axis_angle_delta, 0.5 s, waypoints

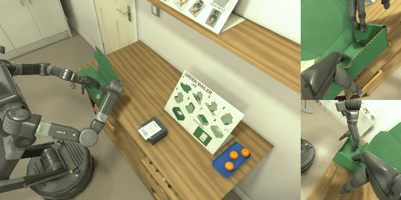R 507 -160 894, 0 7 -100, 1 100 7, 96, tips 15 -12 123, 21 103 125, 5 102 126, -13 107 121, -28 105 102. L 460 24 834, 5 -1 -100, -97 22 -5, 96, tips 16 12 123, 21 -104 125, 4 -107 125, -12 -106 121, -28 -103 103. Base. Camera 204 -1021 1932, 38 51 -78, 80 -60 0

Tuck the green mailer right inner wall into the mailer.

right position: 0.7 0.8 -1.9; rotation: -0.72 -0.03 0.70 5.2; thumb: 0.0 0.0 0.0; index: 0.0 0.3 -0.1; middle: -0.2 -0.4 0.0; ring: 0.0 0.0 0.0; little: 0.0 0.0 0.0
left position: -0.2 0.2 -1.1; rotation: 0.26 0.96 0.06 3.0; gripper: 8.8; thumb: -0.1 0.0 0.0; index: 0.0 -0.2 0.0; middle: 0.0 0.9 0.2; ring: 0.0 0.0 0.0; little: 0.0 -0.1 0.0
base: 0.0 0.0 0.0
